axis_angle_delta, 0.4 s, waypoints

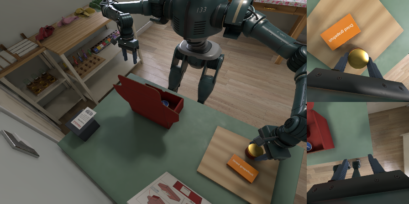R 371 -238 159, 21 0 -98, 1 -100 0, 60. L 503 495 43, 10 -19 -98, -87 -50 1, 53. Base. Camera 855 338 704, -43 -42 -80, -55 82 -14

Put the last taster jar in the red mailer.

right position: 0.0 0.0 0.0
left position: 0.0 -1.3 6.8; rotation: 0.04 0.08 -1.00 0.9; gripper: 4.9
base: 0.0 0.0 0.0
